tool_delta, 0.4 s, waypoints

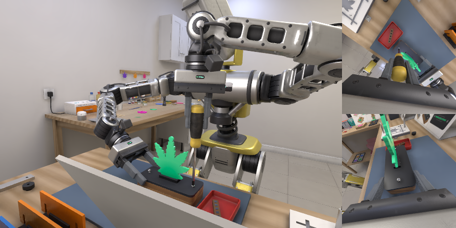R -48 269 520, 74 50 -45, -51 0 -86, 76. L 63 103 453, 0 100 0, -100 0 6, 29. Base. Camera 314, 1 18 98, 100 -3 0

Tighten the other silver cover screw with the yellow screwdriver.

R500500500501500500490 L474492479500501453490 B500500500
